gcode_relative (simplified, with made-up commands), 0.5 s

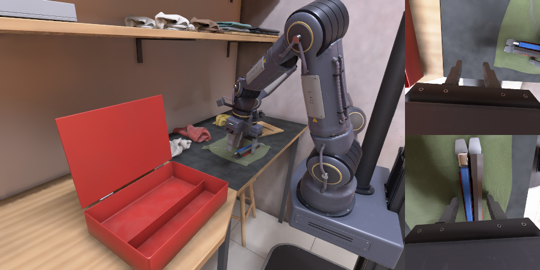R 410 -70 22, 0 0 -100, -99 15 0, 56. L 389 129 114, 17 -1 -98, -8 -100 0, 41. Base. Camera 57 845 471, 51 -77 -38, -83 -56 2

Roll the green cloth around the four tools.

T1 G91 G1 X0.8 Y0.2 Z-5.3 A0.0 B-0.2 C0.0 S56.0
